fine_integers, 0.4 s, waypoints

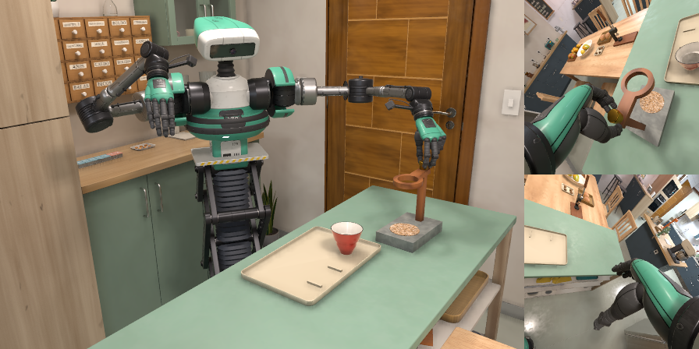R 464 -245 397, 0 0 -100, 100 0 0, 96, tips 15 -12 123, 21 106 124, 4 106 125, -13 107 122, -28 104 102. L 522 526 232, 0 0 -100, -99 11 0, 31, tips 16 -24 125, 24 -70 125, 6 -69 125, -10 -42 56, -22 -41 51. Base. Camera 1775 -295 674, -92 22 -31, 24 97 -3
46365,-24494,39675,22198,22187,2,9600,1496,-1204,12306,2111,10564,12424,395,10633,12532,-1254,10668,12163,-2814,10436,10223,52212,52584,23160,-20919,23429,39,3121,1586,-2355,12454,2379,-7004,12505,576,-6947,12519,-990,-4197,5603,-2228,-4127,5089,0,0,0

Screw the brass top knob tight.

46380,-24496,39676,22216,22216,-1,9600,1492,-1200,12307,2113,10562,12425,393,10631,12533,-1256,10666,12164,-2815,10434,10224,52434,52487,23221,-28261,13756,-19,3330,1642,-2216,12455,2380,-7039,12505,575,-7119,12518,-983,-4022,6391,-2075,-3897,5795,-18,31,1
